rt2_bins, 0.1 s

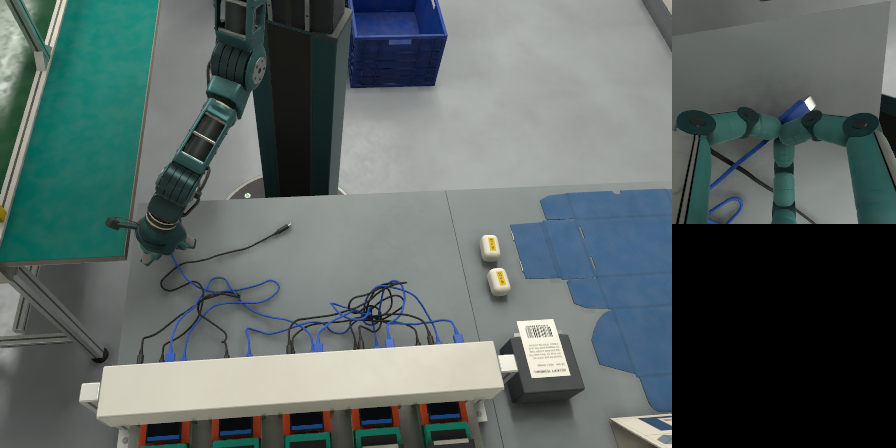R 435 -80 35, -20 -21 -96, -96 26 14, 2, tips 0 -12 137, 4 2 134, -10 6 137. Base. Camera 868 428 1086, -50 -15 -85, -35 94 4

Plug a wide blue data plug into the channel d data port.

0 128 128 132 127 123 131 255 128 128 128 128 128 128 128 128 128 128 128 128
